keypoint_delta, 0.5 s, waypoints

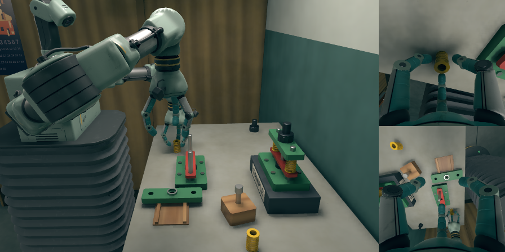R -54 274 657, 1 100 0, -76 1 65, 76, tips 0 -46 147, 40 23 147, -40 23 146. L -68 516 1078, -1 100 0, 77 0 -64, 48, tips 0 32 147, 27 -16 146, -28 -16 147. Base. Camera 563, -1 38 92, 100 3 0

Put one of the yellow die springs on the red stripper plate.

R500500500497500503503500497t500499499i500500500m500500500 L500501500492501507508501494t500495500i496502500m505503500 B500500500
